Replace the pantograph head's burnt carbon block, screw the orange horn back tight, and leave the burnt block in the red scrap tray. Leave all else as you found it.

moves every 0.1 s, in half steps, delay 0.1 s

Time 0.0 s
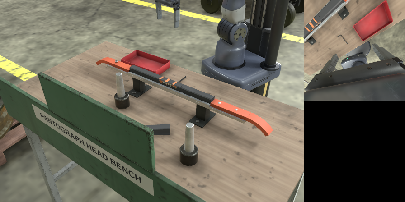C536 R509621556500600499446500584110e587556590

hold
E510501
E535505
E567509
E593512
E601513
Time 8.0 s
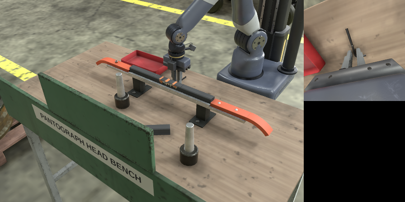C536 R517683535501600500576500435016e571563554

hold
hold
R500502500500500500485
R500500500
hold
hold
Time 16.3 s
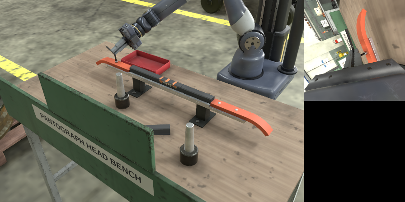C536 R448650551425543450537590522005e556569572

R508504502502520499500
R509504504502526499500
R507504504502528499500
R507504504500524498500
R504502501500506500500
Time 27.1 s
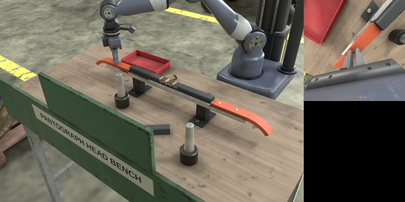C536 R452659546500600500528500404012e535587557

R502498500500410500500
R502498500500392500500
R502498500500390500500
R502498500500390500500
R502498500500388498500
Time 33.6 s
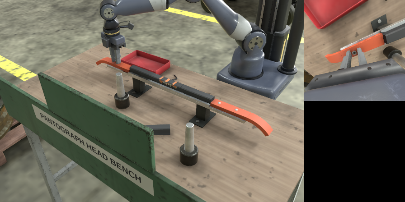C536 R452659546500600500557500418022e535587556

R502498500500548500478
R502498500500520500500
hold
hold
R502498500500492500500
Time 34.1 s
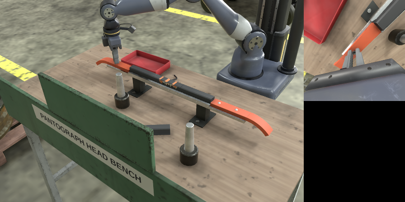C536 R452659546500600500528500404012e535586557

R502498500500452500500
R502498500500410500500
R502498500498394500500
R502498500498390500500
R502498500499388498500
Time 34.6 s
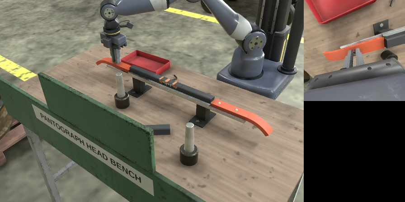C536 R452659546500600500581500442012e535586556

R502498500499390498500
R502498500499388498500
R502498500499388498500
R500498500499390498500
R500498500499390498500
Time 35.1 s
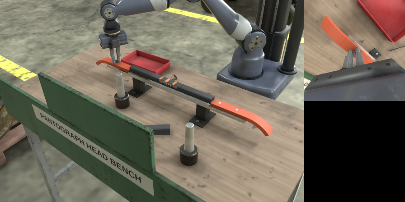C536 R452659546500600500590500543012e535586556

R500498500500388498500
R500498500500390500500
R500498500500388500500
R500498500500388500500
R500498500500390498500
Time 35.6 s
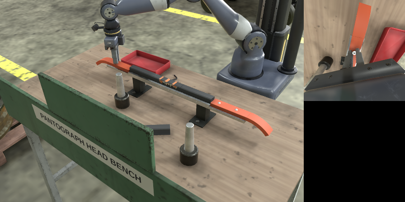C536 R452659546500600500507500600012e535586557

R500498500500390498500
R500498500498388500500
R500498500498388500500
R500498500498388500500
R500498498499388498500
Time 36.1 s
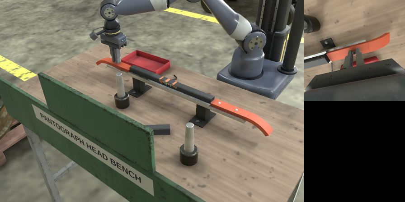C536 R452659546500600500417500556012e535586557

R500498498499388498500
R500498498498388500500
R500498498498390500500
R500498498499388498500
R500498498499388498500
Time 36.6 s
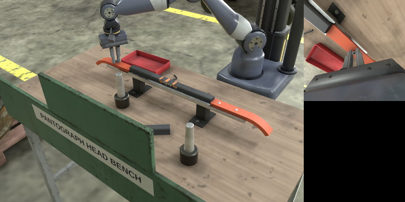C536 R452659546500600500411500454012e535586556

R502498499498388500500
R502498500498390500500
R502498500500398498500
R502498500500436500500
R502498500498478500500
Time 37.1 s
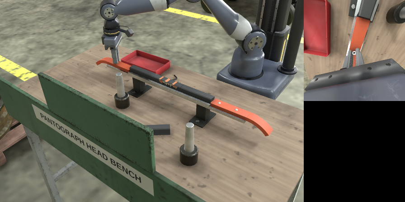C536 R452659546500600500489500401012e535586556

hold
R502498500500500500500
hold
R502498500500500500510
hold
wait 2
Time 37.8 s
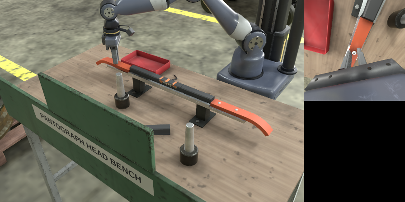C536 R452659546500600500493500400022e535586557

R502498500500508500500
R502498500500550500500
R502498500500594500500
R502500500500614500500
R502500500501618502500
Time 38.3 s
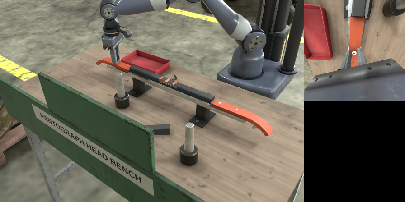C536 R452659546500600500458500409022e535586557

R502498500501618502500
R502496499500618500500
R502498500500616500500
R502500500500618500500
R502498500502618500500
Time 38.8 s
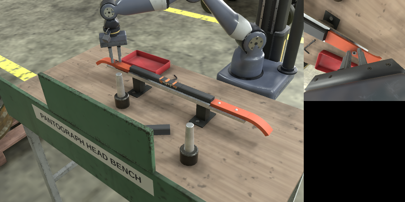C536 R452659546500600500400500497022e535586557

R502498500502618500500
R500498500500618502500
R502498500500618502500
R502498500500618500500
R502500500500616500500
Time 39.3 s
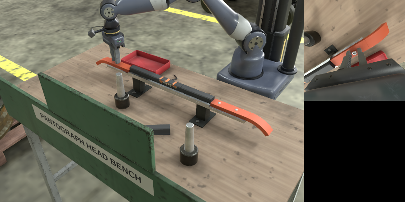C536 R452659546500600500455500589022e535586557

R502500500502616500500
R502498500502618500500
R502498500500618502500
R502498500500616502500
R502498500500616500500
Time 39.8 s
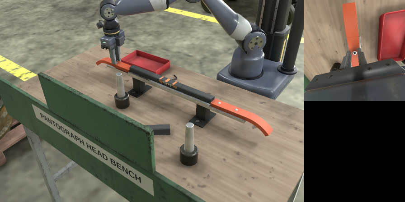C536 R452659546500600500560500580022e535586557

R502498500500618500500
R502498500502620500500
R502498500502618500500
R500500500501618502500
R500498500501616502500
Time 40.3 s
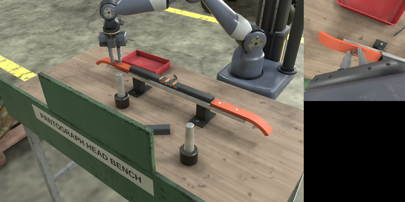C536 R452659546501600500598499481022e535587556

R502498500500616502500
R502498500500612500500
R502498500500582500500
R502500500500546500478
R502498500500520500500
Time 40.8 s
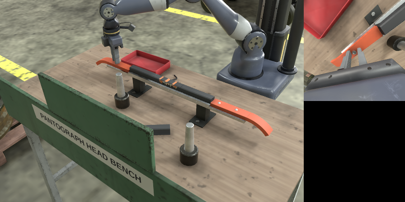C536 R452659546500600500537500407022e535587557

hold
hold
R502498500500492502500
R502498500500454500500
R502498500500412500500
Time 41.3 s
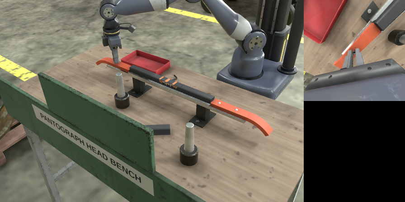C536 R452659546500600500531500405011e535586557

R502498500500392500500
R502498500500390500500
R502498500498388500500
R502498500498390500500
R502498500498388500500
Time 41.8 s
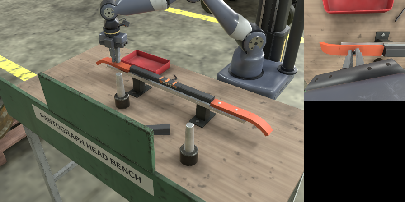C536 R452659546500600500595500470011e535586556

R502498500499388498500
R500498500500390498500
R500498500500390498500
R500498500500388498500
R500498500498388500500
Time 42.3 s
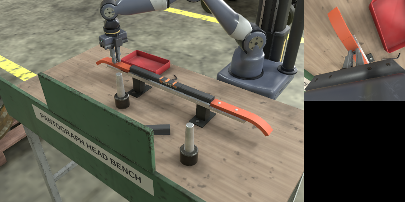C536 R452659546500600500573500568011e535586556

R500498500498388500500
R500498500500388500500
R500498500500390500500
R500498500498390500500
R500498500499390498500
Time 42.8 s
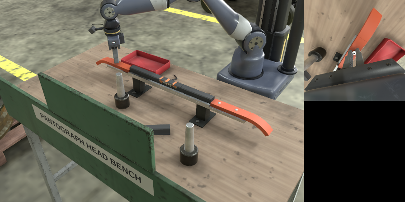C536 R452659546500600500475500597011e535586557

R500498500500390498500
R500498500498388500500
R500498498498388500500
R500498498498390500500
R500498498498390500500
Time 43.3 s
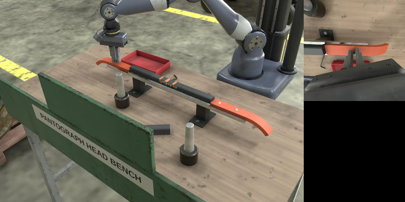C536 R452659546500600500407500536011e535586557

R500498498499388498500
R500498498499388498500
R500496498498386500500
R502496499498388500500
R502494499500390500500
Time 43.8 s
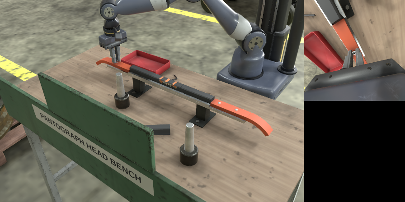C536 R452659546500600500430500429011e535586557

R502494499500398500500
R502494499499436498500
R502494500
R502498500500496500500
hold
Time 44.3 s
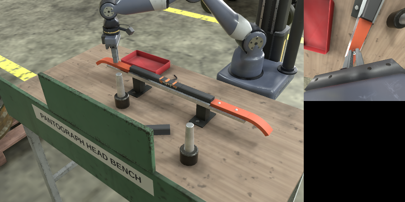C536 R452658546501600500493500400011e535587557

hold
R500502502
R501504502500502500513
R502504499
hold
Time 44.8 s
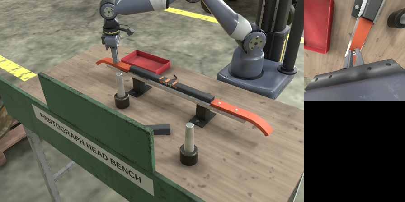C536 R452658546500600500493500400011e535587557

R502500500
hold
hold
hold
hold
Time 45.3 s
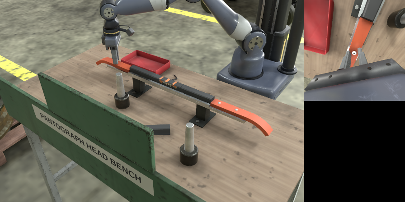C536 R452659546500600500493500400024e535587556

R502498500500504500524
R502498500500532502500
R502498500500566502500
R502498500500588500500
R502498500500600500500
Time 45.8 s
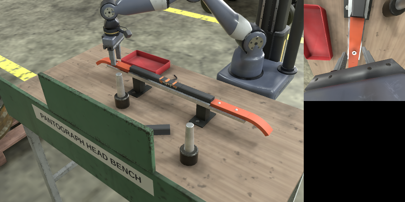C536 R452659546500600500460500408048e535586557

R502498500502606500500
R502498500502608500500
R502500500500608500500
R502498500500606500500
R502498500502608500500
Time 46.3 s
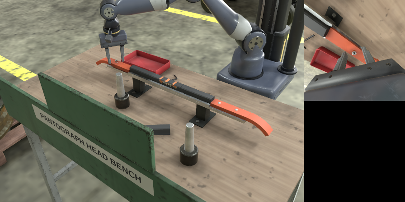C536 R452659546500600500401500485048e535586557

R502498500501608502500
R502500500500608502500
R502498500500606500500
R502498500500606500500
R502498500500608500500
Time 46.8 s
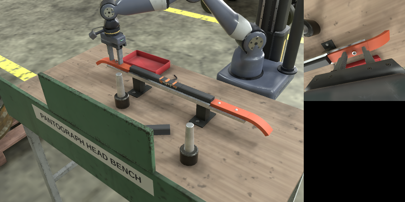C536 R452659546500600500436500577048e535586557

R502498500500608500500
R502500500502606500500
R508500494502594500500
R518500486500584502500
R531498477500566502500
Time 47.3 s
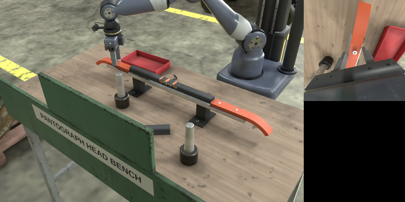C536 R453659545500600500526500596048e535586556

R538498470500550500500
R540502471500538500500
R536506472500530500500
R528510478500518500500
R520514486500508500500
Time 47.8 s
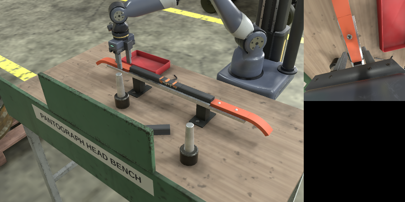C536 R461660538500600500561500579048e542580554

R512510493
R507506496500500500460
R504504499500500500460
R502500500500500500460
R502498500500500500464
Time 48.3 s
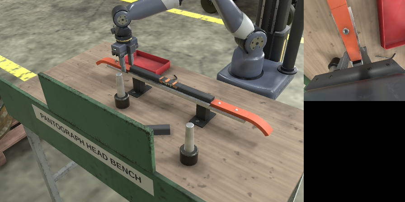C536 R464663535500600500564500577034e544579553

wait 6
R501498502
hold
hold
R501494502
R501490502
R501484502
R501480502
R501478502
